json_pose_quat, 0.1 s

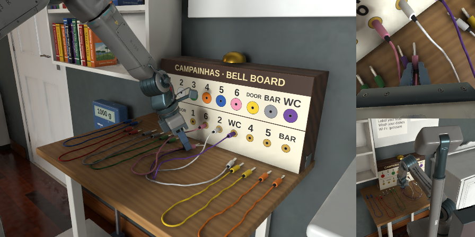R 689 90 27, 40 -17 -90, -39 -92 0, 13. Camera 161 -542 394, 58 75 -32, 79 -61 1
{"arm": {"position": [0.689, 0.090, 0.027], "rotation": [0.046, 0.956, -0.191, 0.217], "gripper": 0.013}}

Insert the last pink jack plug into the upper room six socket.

{"arm": {"position": [0.676, 0.118, 0.056], "rotation": [0.047, 0.956, -0.191, 0.216], "gripper": 0.000}}
